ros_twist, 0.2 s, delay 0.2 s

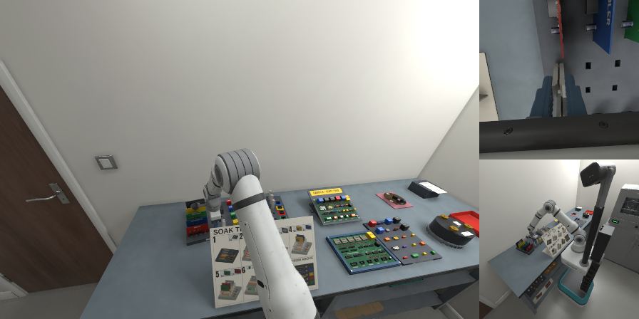R 591 175 83, 0 1 -100, 99 13 0, 14. Base. Camera 14 136 791, 86 -13 -49, -15 -99 0

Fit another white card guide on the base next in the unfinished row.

twist: {linear: {x: 0.001, y: 0.000, z: 0.048}, angular: {x: 0.00, y: 0.00, z: 0.00}}
gripper: {position: 0.000}
cmd_vel: {linear: {x: 0.000, y: 0.000}, angular: {z: 0.00}}
